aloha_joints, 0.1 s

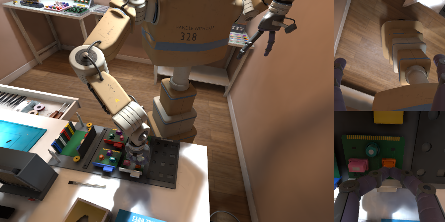R joints 63 44 -84 73 -71 -15 57, 395 -370 54, 0 1 -100, 51 86 1, 0, tips 0 -7 145, 0 6 146. L joints 143 19 -103 119 -69 46 -77, 280 145 438, 0 0 -100, 0 -100 0, 126, tips 0 75 146, 0 -74 147. Torso joints 568. Base. Camera 682 -431 689, -61 33 -72, 38 92 11
[2.502, 0.339, -1.798, 2.076, -1.196, 0.798, -1.351, 1.00, 0.000, 0.075, 0.146, 0.000, -0.074, 0.147, 1.098, 0.763, -1.468, 1.281, -1.233, -0.256, 0.992, 0.00, 0.000, -0.007, 0.145, 0.000, 0.006, 0.146, 0.568, 0.000, 0.000, 0.000]

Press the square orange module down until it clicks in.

[2.500, 0.335, -1.804, 2.065, -1.198, 0.800, -1.362, 1.00, 0.000, 0.075, 0.146, 0.000, -0.074, 0.147, 1.075, 0.742, -1.480, 1.231, -1.197, -0.252, 0.960, 0.00, 0.000, 0.016, 0.132, 0.000, -0.027, 0.124, 0.568, 0.000, 0.000, 0.000]
